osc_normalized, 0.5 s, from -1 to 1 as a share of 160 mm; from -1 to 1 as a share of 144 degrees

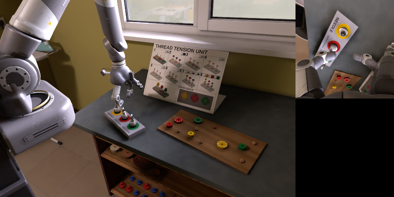R 466 104 861, 1 0 -100, 91 41 0, 46, tips 0 -36 159, 30 122 160, 0 33 160, -30 123 159. Camera -31 -678 1406, 54 66 -51, 74 -67 -9

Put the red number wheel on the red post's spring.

[0.392, -0.666, -0.167, 0.002, 0.001, 0.106, 0.39, 0.000, -0.003, -0.008, 0.000, 0.010, -0.006, 0.000, 0.000, 0.000, 0.000, 0.005, -0.006]
